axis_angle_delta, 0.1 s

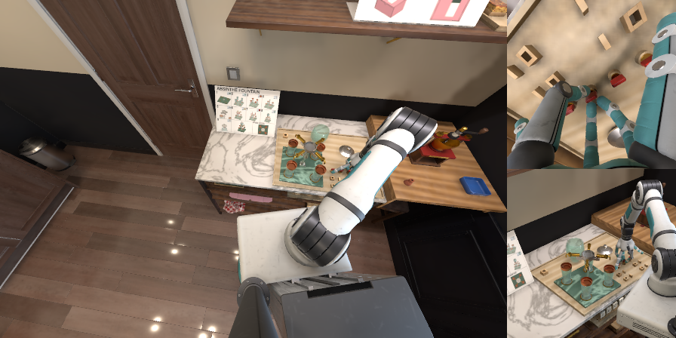R 440 -472 900, -1 0 -100, 96 -27 -1, 18, tips 0 -17 146, 113 -37 129, 10 14 146, -10 14 147, -113 -37 129. Base. Camera 9 175 1792, 50 -6 -86, -13 -99 0

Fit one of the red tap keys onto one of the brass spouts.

position: 0.0 0.0 -0.2; rotation: -0.77 -0.60 -0.20 0.2; gripper: 1.8; thumb: 0.0 0.0 0.0; index: -0.1 0.1 0.0; middle: 0.0 0.0 0.0; ring: 0.0 0.0 0.0; little: 0.0 0.0 0.0
base: 0.0 0.0 0.0
